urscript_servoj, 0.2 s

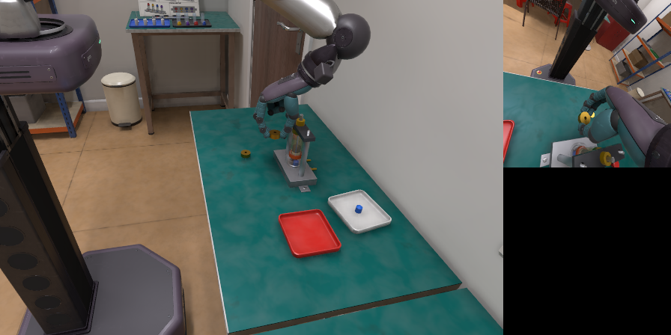R joints -16 82 -63 68 -119 -103 -17, 513 -104 142, 1 -1 -100, -87 49 -1, 20, tips 15 29 124, 24 63 125, 7 64 125, -10 43 56, -22 41 51. Torso joints 821. Base. Camera 306 -677 485, 21 78 -59, 97 -23 5
servoj([-0.2729, 1.4360, -1.0909, 1.1904, -2.0841, -1.7898, -0.2913])
rq_move(203)
set_thumb([0.015, 0.029, 0.124])
set_index([0.024, 0.063, 0.125])
set_middle([0.007, 0.064, 0.125])
set_ring([-0.010, 0.043, 0.056])
set_little([-0.022, 0.041, 0.051])
set_torso([0.821])
set_base([0.000, 0.000, 0.0000])

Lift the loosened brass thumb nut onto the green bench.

servoj([-0.2184, 1.4082, -1.0353, 1.4307, -1.7763, -1.7207, 0.0796])
rq_move(242)
set_thumb([0.016, 0.041, 0.121])
set_index([0.022, 0.057, 0.124])
set_middle([0.006, 0.059, 0.123])
set_little([-0.021, 0.041, 0.052])
set_base([0.000, 0.000, -0.0001])
